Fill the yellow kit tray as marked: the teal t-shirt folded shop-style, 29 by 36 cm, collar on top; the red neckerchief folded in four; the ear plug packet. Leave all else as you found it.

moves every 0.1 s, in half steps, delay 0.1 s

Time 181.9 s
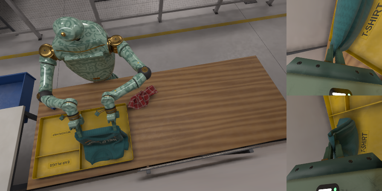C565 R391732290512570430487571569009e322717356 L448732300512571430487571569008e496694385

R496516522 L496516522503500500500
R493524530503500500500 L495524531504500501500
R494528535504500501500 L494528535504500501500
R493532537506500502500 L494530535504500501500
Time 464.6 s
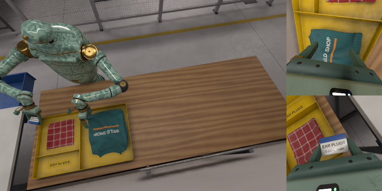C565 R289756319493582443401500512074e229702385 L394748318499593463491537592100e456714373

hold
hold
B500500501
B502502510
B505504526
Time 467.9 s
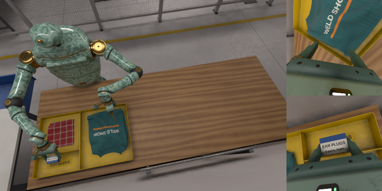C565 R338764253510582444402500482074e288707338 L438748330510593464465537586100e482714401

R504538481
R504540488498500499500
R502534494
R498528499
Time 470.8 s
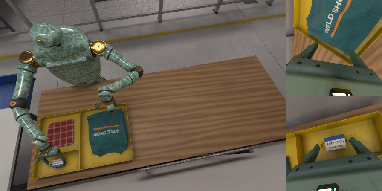C565 R338766253510582443402500482099e286706339 L440747332510593464465537586100e484713403

R491446546503500500500 L527490514
R488454553506500502500 L527492514
R484460563510500503500 L527492514
R477464572515500503500 L527492514
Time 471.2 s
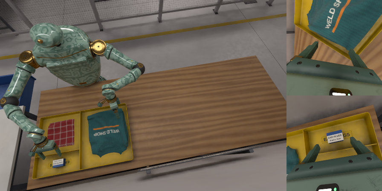C565 R336755263510583445402500482099e275701340 L446745334510593464465537586100e487711409

R469466584518500503500 L529492514
R466470591518500503500 L531492515
R463474594518500503500 L531492515
R460478595518500503500e446468527 L531492515
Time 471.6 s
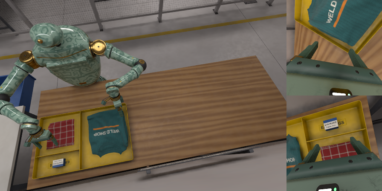C565 R329747281508589455402500482099e262695345 L453743337510593464465537586100e490708415

R460480592518500503500 L531492518
R460482589518500503500 L535492520
R461486588519500504500 L537492520
R459488587519500504500 L538492523
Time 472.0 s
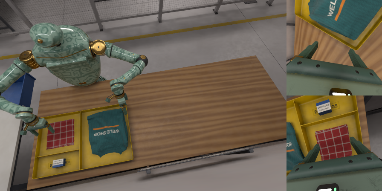C565 R321743301506594465402500483099e251690352 L460742341510593464465537586100e493705423

R458488585518500503500 L540492524
R455488586518500503500 L541492525
R452490586519500504500 L542492528
R454492583519500504500 L542492528
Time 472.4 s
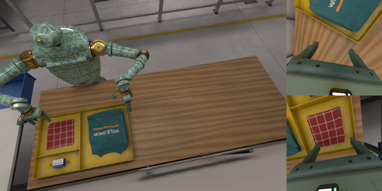C565 R311740320504597477402500483099e241687361 L469740346510593464465537586100e495699433

R464496566515500503500 L533494522
R474498546510500503500 L524496515
R486500522 L512498507
hold
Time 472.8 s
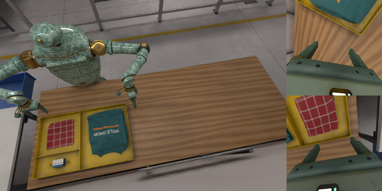C565 R304739332502599485402500483099e236686367 L476739351510593464465537586100e495695438

hold
hold
hold
hold
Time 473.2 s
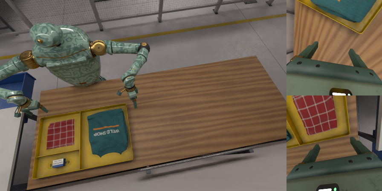C565 R304739332502599486402500483099e236686367 L476739351510593464465537586100e495695438

hold
hold
hold
hold
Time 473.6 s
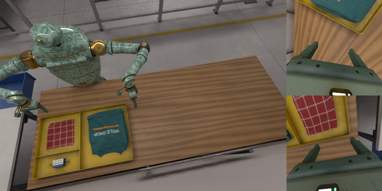C565 R304739332502599486402500483099e236686367 L476739351510593464465537586100e495695438

hold
hold
hold
hold
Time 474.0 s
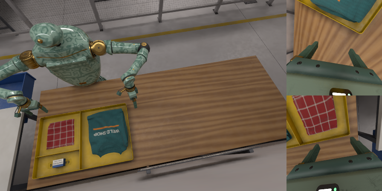C565 R304739332502599486402500483099e236686367 L476739351510593464465537586100e495695438

done
